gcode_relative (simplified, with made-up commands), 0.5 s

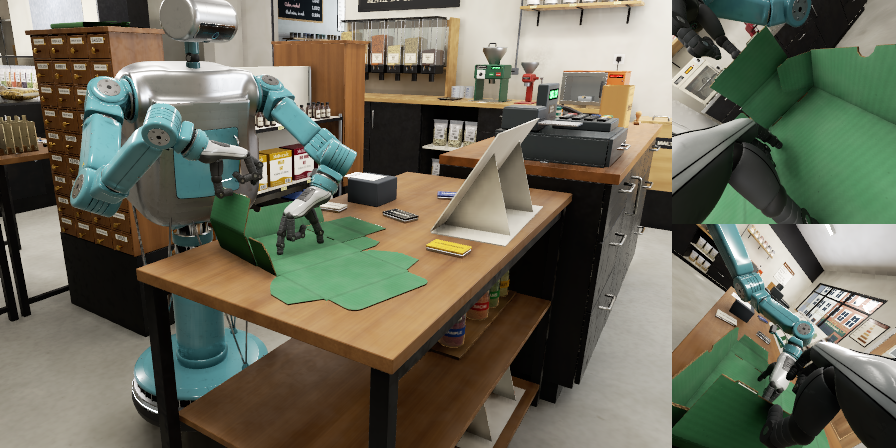R 533 -110 150, 7 31 -95, 21 92 32, 26, tips 17 18 107, 16 75 108, 6 44 74. L 578 5 13, 1 -2 -100, -3 100 -2, 73, tips 15 15 121, 15 -102 124, 6 -44 75. Base. Camera 1520 -668 425, -73 61 -30, 64 77 0

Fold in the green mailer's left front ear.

T1 G91 G1 X1.0 Y-19.7 Z11.3 A-2.2 B0.5 C-1.5 S26.4
T1 M100 (thumb) -1.4 1.1 0.0
T2 G91 G1 X0.0 Y0.0 Z0.0 A0.0 B0.0 C0.0 S58.2
